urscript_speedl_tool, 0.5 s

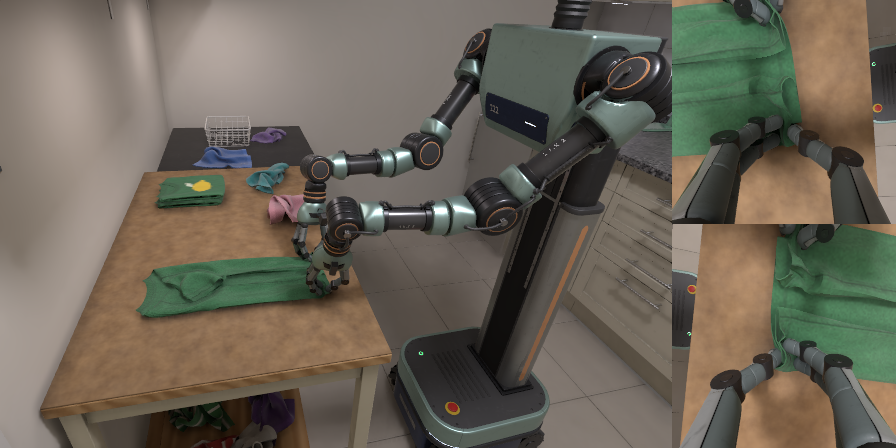R -34 612 886, -1 96 -29, -90 -13 -42, 5, tips 0 -9 146, 12 7 148, -12 18 147. L 3 612 751, -14 96 25, 99 13 8, 6, tips 0 13 145, 12 -10 147, -12 -12 146. Base. Camera 632, 3 50 87, 100 -5 0

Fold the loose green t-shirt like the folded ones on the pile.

speedl(in_tool([0.000, 0.000, 0.000, 0.00, 0.00, 0.00]), a=5) # right
rq_move(255) # right
set_thumb([0.000, 0.037, -0.022]) # right
set_index([0.000, -0.032, -0.017]) # right
set_middle([0.000, -0.030, -0.011]) # right
speedl(in_tool([-0.001, 0.001, 0.003, 0.00, 0.00, 0.00]), a=5) # left
rq_move(255) # left
set_thumb([0.000, -0.013, 0.000]) # left
set_index([0.000, 0.013, 0.001]) # left
set_middle([0.000, 0.000, 0.001]) # left
set_base([0.000, 0.000, 0.000])
